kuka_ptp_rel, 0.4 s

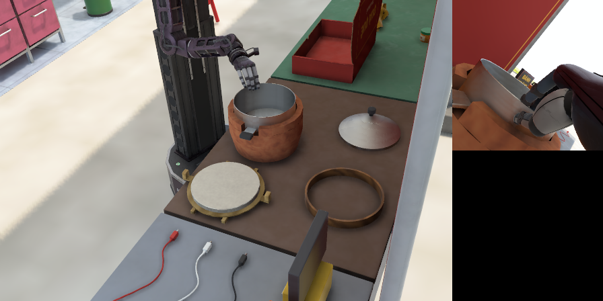R joints 5 13 -14 103 -47 -49 63, 551 -221 167, 62 -25 -75, 66 -36 66, 1, tips 13 31 104, 19 46 106, 2 44 105, -10 48 102, -23 52 91. Torso joints 788. Base. Camera 1547 -1176 1015, -61 49 -63, 68 73 -9

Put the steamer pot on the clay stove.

PTP_REL {A1 0.07, A2 0.01, A3 -0.04, A4 0.65, A5 0.45, A6 -0.51, A7 -0.65}
GRIP(9.2)
SET_thumb({thumb_x -3.1, thumb_y -31.2, thumb_z 12.5})
SET_index({index_x 3.3, index_y 24.6, index_z 9.6})
SET_middle({middle_x -1.6, middle_y 12.4, middle_z 4.2})
SET_ring({ring_x -0.3, ring_y 10.4, ring_z 2.1})
SET_little({little_x 0.0, little_y 7.0, little_z 0.4})
